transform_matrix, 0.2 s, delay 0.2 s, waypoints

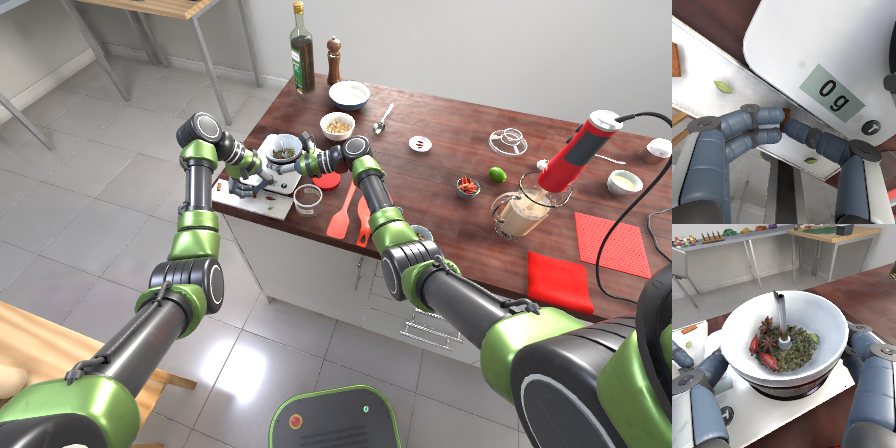R 788 36 59, 71 61 -35, 65 -76 0, 99, tips 0 -57 145, 12 59 147, -12 58 146. L 696 138 14, 0 0 -100, 7 -100 0, 0, tips 0 9 128, 12 -8 129, -12 -9 129. Base. Head -9 56. Camera 107 -10 696, 55 -8 -83, -15 -99 0
right matrix: 0.263 0.652 0.711 0.788 0.231 -0.759 0.609 0.036 0.937 0.004 -0.350 0.059; gripper: 0.099; thumb: 0.000 -0.057 0.145; index: 0.012 0.059 0.147; middle: -0.012 0.058 0.146
left matrix: 0.998 0.070 0.000 0.696 0.070 -0.998 -0.001 0.138 0.000 0.001 -1.000 0.014; gripper: 0.000; thumb: 0.000 0.009 0.128; index: 0.012 -0.008 0.129; middle: -0.012 -0.009 0.129
base: 0.000 0.000 0.000
head: -0.149 0.979

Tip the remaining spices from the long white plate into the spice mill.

right matrix: 0.262 0.649 0.715 0.788 0.225 -0.761 0.608 0.036 0.938 0.001 -0.345 0.059; gripper: 0.084; thumb: 0.000 -0.029 0.145; index: 0.012 0.036 0.147; middle: -0.012 0.032 0.147
left matrix: 0.998 0.070 0.001 0.696 0.070 -0.998 -0.001 0.138 0.001 0.001 -1.000 0.018; thumb: 0.000 0.006 0.130; index: 0.012 -0.005 0.131; middle: -0.012 -0.006 0.131
base: 0.001 0.000 0.000
